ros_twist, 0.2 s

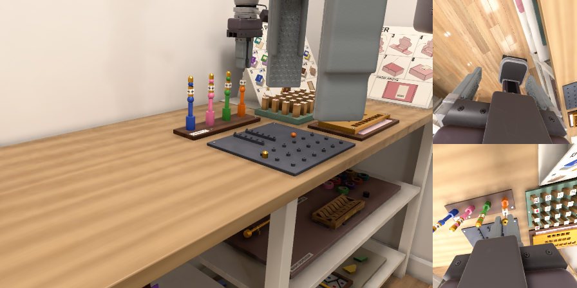R 330 -624 158, 0 1 -100, -82 -57 0, 13. L 470 197 254, 0 0 -100, 0 -100 0, 94. Base. Camera 576 457 303, -15 -93 -33, -99 15 3

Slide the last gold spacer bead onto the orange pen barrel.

right_twist: {linear: {x: 0.000, y: -0.003, z: -0.041}, angular: {x: 0.00, y: 0.00, z: 0.00}}
right_gripper: {position: 0.009}
left_twist: {linear: {x: 0.000, y: 0.000, z: 0.000}, angular: {x: 0.00, y: 0.00, z: 0.00}}
left_gripper: {position: 0.094}
cmd_vel: {linear: {x: 0.000, y: 0.000}, angular: {z: 0.00}}
